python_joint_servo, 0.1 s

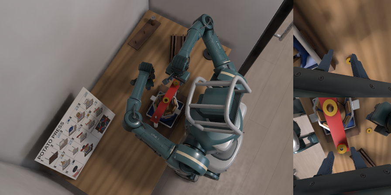R joints 106 39 -70 128 -61 106 -172, 284 -123 249, 0 -2 -100, 100 -5 0, 44. L joints 99 -4 -103 74 -77 80 125, 445 -90 77, -1 1 -100, 76 -65 -1, 46. Torso joints 338. Base. Camera 97 436 1607, 19 -28 -94, -87 -50 -3
right.servo_j([1.855, 0.672, -1.225, 2.227, -1.062, 1.848, -2.998])
right.gripper.move(0.044)
left.servo_j([1.725, -0.065, -1.799, 1.298, -1.352, 1.398, 2.184])
left.gripper.move(0.046)
torso.move(0.338)
base.move(0.000, 0.000, 0.000)

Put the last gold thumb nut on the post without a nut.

right.servo_j([1.809, 0.666, -1.177, 2.232, -1.078, 1.873, -3.001])
left.servo_j([1.680, -0.221, -1.816, 1.106, -1.350, 1.384, 2.314])
